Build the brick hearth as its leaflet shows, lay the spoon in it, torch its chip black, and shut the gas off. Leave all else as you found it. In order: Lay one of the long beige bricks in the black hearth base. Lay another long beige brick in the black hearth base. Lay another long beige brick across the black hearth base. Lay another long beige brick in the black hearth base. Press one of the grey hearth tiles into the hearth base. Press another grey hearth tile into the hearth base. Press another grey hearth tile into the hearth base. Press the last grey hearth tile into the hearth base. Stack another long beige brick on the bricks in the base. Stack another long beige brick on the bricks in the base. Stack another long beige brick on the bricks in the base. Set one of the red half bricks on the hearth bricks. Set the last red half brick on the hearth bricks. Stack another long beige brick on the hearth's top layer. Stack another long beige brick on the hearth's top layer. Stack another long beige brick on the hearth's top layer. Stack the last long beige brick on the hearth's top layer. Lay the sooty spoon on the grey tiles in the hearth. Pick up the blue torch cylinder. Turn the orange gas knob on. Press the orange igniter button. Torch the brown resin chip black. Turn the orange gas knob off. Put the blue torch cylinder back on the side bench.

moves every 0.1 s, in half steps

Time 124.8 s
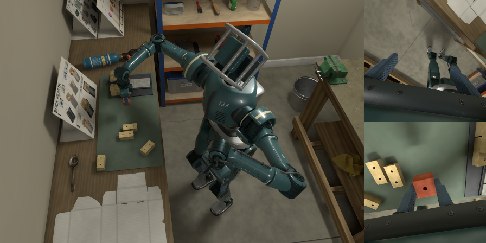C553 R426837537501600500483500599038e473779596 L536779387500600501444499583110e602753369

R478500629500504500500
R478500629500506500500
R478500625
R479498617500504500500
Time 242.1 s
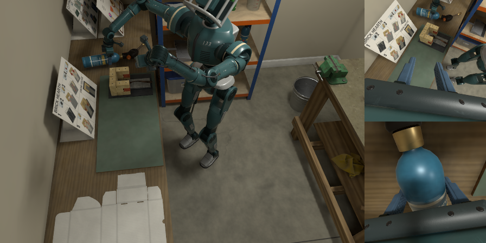C553 R381866649487599495531500405072e444777689 L460737505460574554589519541041e531749496

R502504500
R500502500
hold
hold
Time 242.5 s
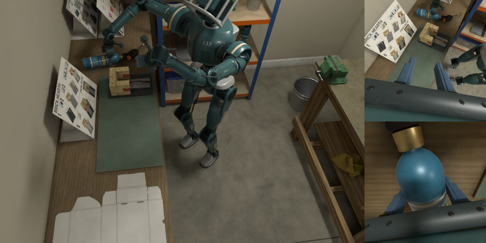C553 R381867649487599495531500405072e444777689 L460737505460574554589519541041e531749496

hold
hold
R500506498500500502527
hold
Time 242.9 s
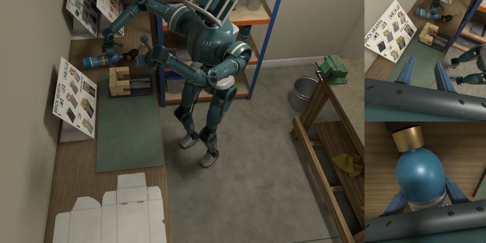C553 R381867648486599495531500405077e444777689 L460737505460574554589519541041e531749496

R502504500
hold
hold
hold
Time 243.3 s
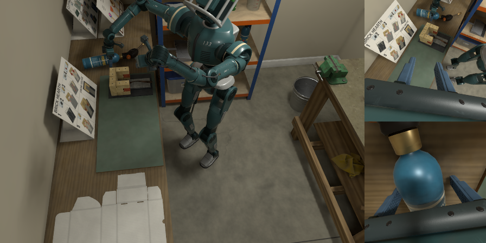C553 R381868648486599495531500405099e444777689 L460737505459574554589519541041e531749496

R500498500
R502488500
R504474502
R506458503
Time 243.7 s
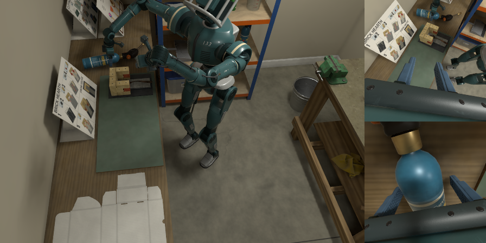C553 R381865649486599495531500405099e445776690 L460737504460574554589519541041e531749496

R510442501
R512426503
R514414505
R514410505e524476522
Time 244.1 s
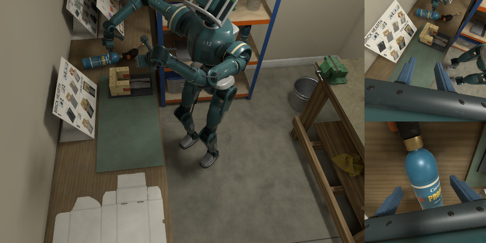C553 R383850649486599495531500405099e449770694 L460737504460574554589519541041e531749496

R514416503e522484518
R510436503
R506460503
R502482500
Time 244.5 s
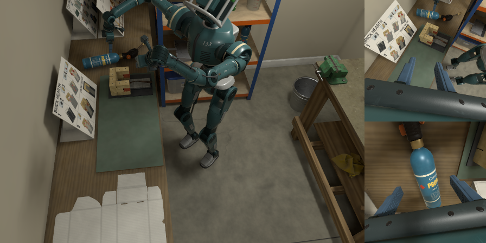C553 R385836650486599495531500405099e453767697 L460737504459573554589519541041e531749496

hold
R500500500
hold
hold
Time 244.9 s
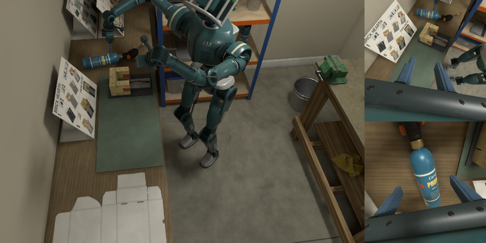C553 R385835650486599495531500405099e453767697 L460737505459574554589519541041e531749496

hold
R498502500
hold
R498502500
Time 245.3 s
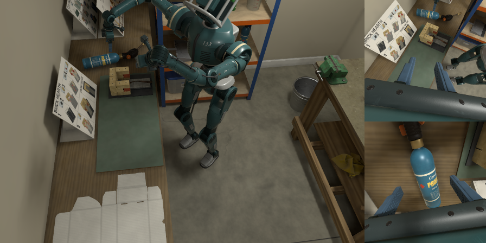C553 R385836650486599495531500405099e453767697 L460737505459574554589519541041e531749496

hold
hold
hold
hold
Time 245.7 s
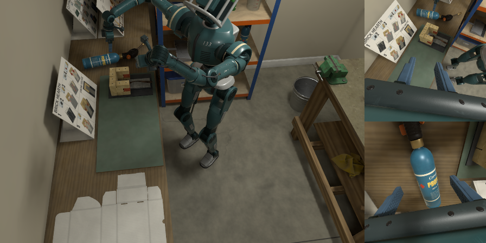C553 R385836650486599495531500405099e453767697 L460737504459574554589519541041e531749496

hold
hold
hold
hold
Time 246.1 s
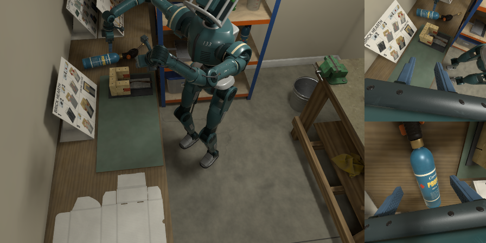C553 R385836650486599495531500405099e453767697 L460737504459574554589519541041e531749496

hold
hold
hold
hold
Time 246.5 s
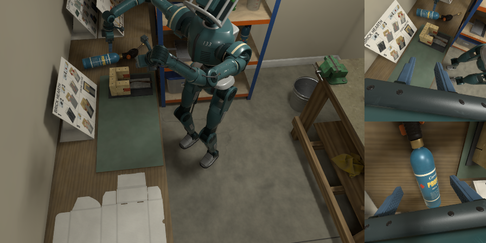C553 R385836650486599495531500405099e453767697 L460737504459574554589519541041e531749496

hold
hold
hold
hold
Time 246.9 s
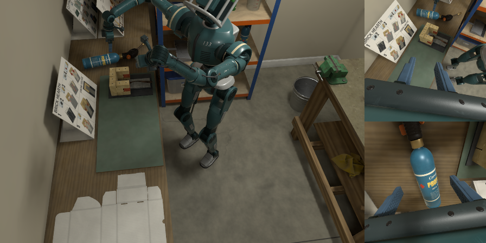C553 R385836650486599495531500405099e453767697 L460737504459574554589519541041e531749496

done
